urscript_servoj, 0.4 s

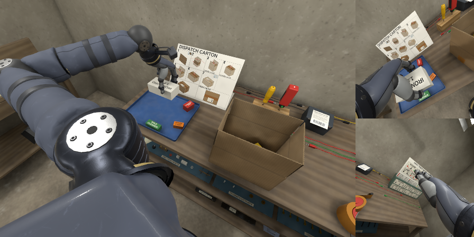R joints 28 101 -26 111 89 -20 11, 548 -428 426, 52 11 -85, 83 18 53, 30, tips 56 104 74, 27 144 97, 4 153 102, -18 145 97, -40 123 85. L joints 94 115 -88 120 80 -68 32, 339 528 300, -9 -13 -99, -90 -40 14, 55, tips 15 -13 124, 23 -82 125, 7 -83 125, -11 -42 56, -22 -42 51. Torso joints 785. Base. Head 57 48. Camera 92 66 694, 36 56 -75, 84 -54 0
servoj([0.4840, 1.7661, -0.4579, 1.9425, 1.5569, -0.3419, 0.1979]) # right
rq_move(176) # right
set_thumb([0.056, 0.104, 0.074]) # right
set_index([0.027, 0.144, 0.097]) # right
set_middle([0.004, 0.153, 0.102]) # right
set_ring([-0.018, 0.145, 0.097]) # right
set_little([-0.040, 0.123, 0.085]) # right
servoj([1.6387, 2.0146, -1.5443, 2.0988, 1.3989, -1.1840, 0.5666]) # left
rq_move(109) # left
set_thumb([0.015, -0.013, 0.124]) # left
set_index([0.023, -0.082, 0.125]) # left
set_middle([0.007, -0.083, 0.125]) # left
set_ring([-0.011, -0.042, 0.056]) # left
set_little([-0.022, -0.042, 0.051]) # left
set_torso([0.785])
set_base([0.000, 0.000, 0.0000])
set_head([1.0024, 0.8441])

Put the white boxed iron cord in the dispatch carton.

servoj([0.4827, 1.7619, -0.4538, 1.9400, 1.5568, -0.3465, 0.1958]) # right
set_index([0.027, 0.143, 0.097]) # right
set_ring([-0.017, 0.145, 0.098]) # right
set_little([-0.040, 0.123, 0.084]) # right
servoj([1.6631, 1.8864, -1.2796, 2.2125, 1.5163, -1.4552, 0.7181]) # left
rq_move(148) # left
set_thumb([0.016, -0.032, 0.122]) # left
set_index([0.023, -0.071, 0.125]) # left
set_middle([0.006, -0.072, 0.123]) # left
set_ring([-0.011, -0.043, 0.056]) # left
